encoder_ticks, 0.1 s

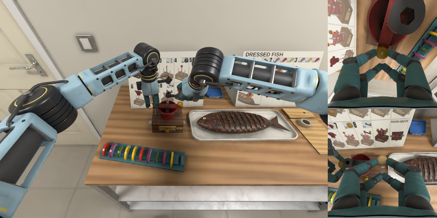R joints 98 38 -89 109 -114 83 -17, 547 -103 211, 54 0 -84, 0 -100 0, 14, tips 18 -15 129, 19 15 130, -19 5 126, -19 -5 126. L joints 87 13 -80 64 -97 97 -115, 562 55 144, 0 0 -100, -97 -26 0, 19, tips 18 17 129, 19 -18 130, -19 -4 130, -19 4 130. Torso joints 713. Base. Head 0 46. Camera 136 -1 555, 69 0 -72, 0 -100 0
3166,2479,1033,3294,757,2994,1852,14,18,-15,129,19,15,130,-19,5,126,-19,-5,126,3035,2196,1141,2780,940,3152,743,19,18,17,129,19,-18,130,-19,-4,130,-19,4,130,713,0,0,2048,2047,2571

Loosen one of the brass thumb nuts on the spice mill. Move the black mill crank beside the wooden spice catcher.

3166,2480,1033,3295,756,2993,1853,0,19,13,112,19,-27,98,-19,-27,101,-19,27,101,3033,2198,1144,2787,938,3155,859,4,19,-17,107,19,31,89,-19,38,84,-19,-38,84,714,0,0,2048,2047,2571
